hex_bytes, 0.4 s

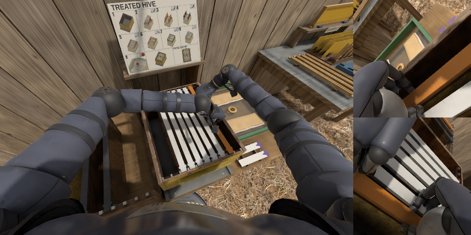R 139 551 491, -4 99 13, -95 0 -31, 9, tips 15 31 124, 15 64 125, 7 45 62, -10 43 56, -22 42 51. L 184 550 358, -5 99 13, -95 0 -32, 8, tips 16 -32 124, 15 -65 125, 7 -45 62, -10 -43 56, -22 -42 51. Base. Head 0 54. Camera 806, 0 81 58, 100 0 0

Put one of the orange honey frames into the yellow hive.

8107FF84A800800800FFF800800800800800800800800800800800800800800800806806840800800800FFF800800800800800800800800800800800800800800800800800800800800
